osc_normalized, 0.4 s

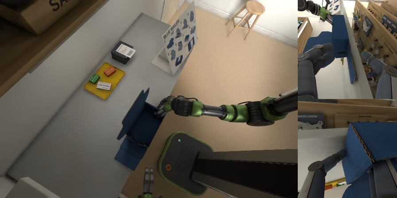R 478 -102 824, 40 31 -86, -20 95 24, 4, tips 0 -9 143, 12 14 145, -12 11 147. L 376 220 830, 41 -90 -16, 0 17 -99, 60, tips 0 39 146, 12 -38 147, -12 -38 147. Base. Camera 470 178 1617, 10 -38 -92, -89 -45 9

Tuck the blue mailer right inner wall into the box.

[-0.022, -0.004, 0.016, 0.000, 0.002, 0.041, 1.00, 0.000, 0.000, 0.000, 0.000, 0.000, 0.000, 0.000, 0.000, 0.000, 0.001, 0.106, -0.425, -0.163, -0.004, 0.026, 0.03, 0.000, 0.000, 0.000, 0.000, 0.000, 0.000, 0.000, 0.000, 0.000, 0.000, 0.000, 0.000]
